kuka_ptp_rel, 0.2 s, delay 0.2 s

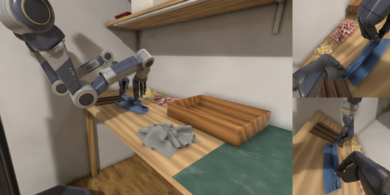R joints -24 35 29 82 21 -99 -65, 519 -57 848, 1 4 -100, 37 93 4, 0, tips 15 39 125, 22 49 125, 7 50 127, -13 47 122, -28 49 109. L joints -9 26 -4 94 -1 -92 5, 512 108 837, -16 2 -99, -98 13 16, 0, tips 17 -45 125, 22 -56 127, 6 -47 125, -13 -47 122, -28 -48 110. Torso joints 554. Base. Camera 74 -766 1070, 56 78 -27, 81 -58 1

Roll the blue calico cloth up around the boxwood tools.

R: PTP_REL {A1 -0.54, A2 -1.79, A3 0.25, A4 1.62, A5 0.67, A6 0.13, A7 0.11}
L: PTP_REL {A1 -0.06, A2 -0.72, A3 -0.08, A4 0.40, A5 0.08, A6 -0.48, A7 -0.07}
